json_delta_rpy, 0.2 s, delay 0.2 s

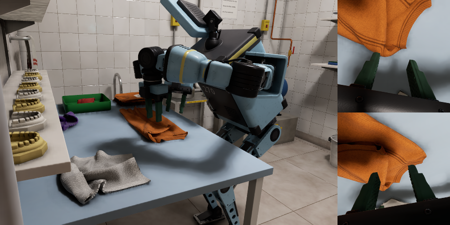R 426 141 851, 30 29 -91, -70 71 -1, 46. L 548 213 856, -6 0 -100, -21 98 1, 44. Base. Camera 906 1009 1129, -45 -85 -28, -89 46 3

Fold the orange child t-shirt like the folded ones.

{"right": {"position": {"x": -3.6, "y": 18.3, "z": -4.9}, "rotation": {"roll": 1.0, "pitch": -0.9, "yaw": -1.8}}, "left": {"position": {"x": 4.1, "y": 2.0, "z": -4.2}, "rotation": {"roll": 0.2, "pitch": 0.6, "yaw": -3.8}}}
